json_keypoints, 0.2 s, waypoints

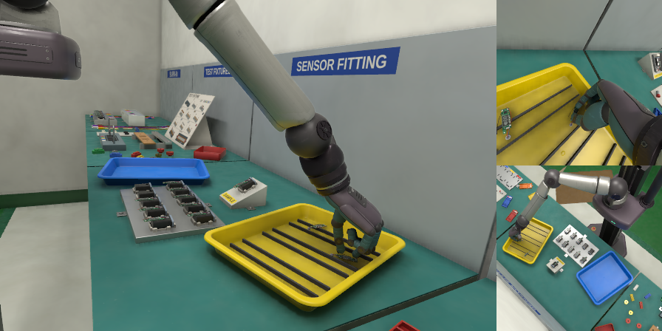R 592 -400 823, 6 19 -98, 69 -72 -9, 4, tips 15 33 125, 15 61 126, 6 44 75, -10 40 67, -21 39 60. Base. Camera 161 -777 1096, 46 86 -23, 89 -46 7
{"arm": {"points": [584.6, -422.8, 940.8, 583.9, -391.5, 824.4, 600.4, -408.7, 822.1], "thumb": [15.0, 33.3, 124.6], "index": [15.3, 61.1, 126.1], "middle": [6.1, 43.5, 74.8], "ring": [-9.9, 40.2, 66.5], "little": [-20.8, 39.3, 59.7]}, "base": [0.0, 0.0, 0.000]}

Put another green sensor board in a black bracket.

{"arm": {"points": [583.5, -423.3, 934.8, 583.9, -392.2, 818.4, 599.6, -408.8, 816.2], "thumb": [14.8, 33.3, 124.8], "index": [15.0, 61.0, 126.1], "middle": [6.3, 43.6, 75.2], "ring": [-9.8, 40.4, 66.5], "little": [-21.3, 39.3, 59.8]}, "base": [-0.4, 0.2, 0.000]}
